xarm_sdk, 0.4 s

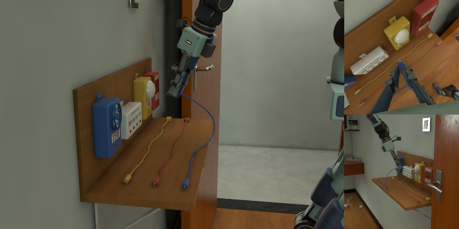R 523 181 171, 42 -11 -90, -26 -97 0, 17. Camera 204 1205 368, 30 -92 -25, -95 -31 0
arm.set_servo_cartesian([522.5, 181.1, 171.5, 179.9, -25.7, -15.0])
arm.set_gripper_position(103)

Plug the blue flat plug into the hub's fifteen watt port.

arm.set_servo_cartesian([540.9, 239.3, 124.0, 180.1, -26.0, 2.0])
arm.set_gripper_position(0)
